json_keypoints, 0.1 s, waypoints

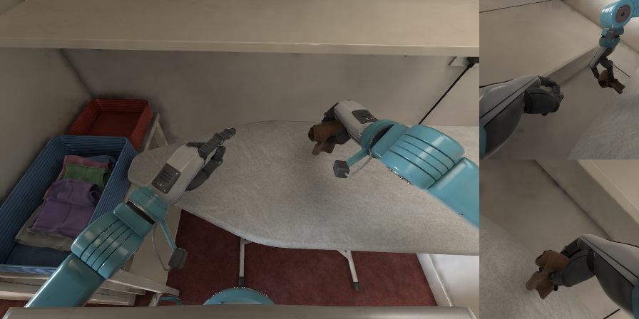R 484 -211 981, 40 4 -91, 91 10 41, 12, tips 15 33 125, 21 61 126, 4 61 126. L 392 46 1007, 67 -46 -58, -47 33 -82, 0, tips 32 -78 94, 29 -110 121, 5 -40 64. Base. Head 0 54. Camera 141 0 1351, 58 0 -81, 0 -100 0
{"right": {"points": [436.0, -215.7, 1090.5, 469.6, -212.2, 974.2, 499.1, -208.9, 987.4], "thumb": [14.9, 33.3, 125.0], "index": [21.2, 60.7, 125.9], "middle": [4.1, 60.7, 125.9]}, "left": {"points": [311.1, 102.1, 1076.2, 387.0, 49.7, 998.8, 396.4, 43.1, 1015.1], "thumb": [32.4, -78.3, 94.0], "index": [29.0, -109.9, 121.2], "middle": [5.2, -40.4, 64.2]}, "base": [0.0, 0.0, 0.000], "head": [-0.001, 0.950]}

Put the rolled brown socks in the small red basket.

{"right": {"points": [435.9, -215.3, 1090.3, 475.2, -211.6, 976.6, 493.4, -209.6, 984.6], "thumb": [14.9, 36.3, 124.0], "index": [21.1, 58.4, 125.3], "middle": [4.1, 60.2, 125.0]}, "left": {"points": [310.9, 101.6, 1076.0, 386.8, 49.2, 998.6, 396.2, 42.6, 1014.9], "thumb": [33.4, -77.5, 94.3], "index": [28.7, -110.1, 121.7], "middle": [5.3, -39.7, 64.6]}, "base": [1.3, 5.3, 0.037], "head": [-0.004, 0.950]}
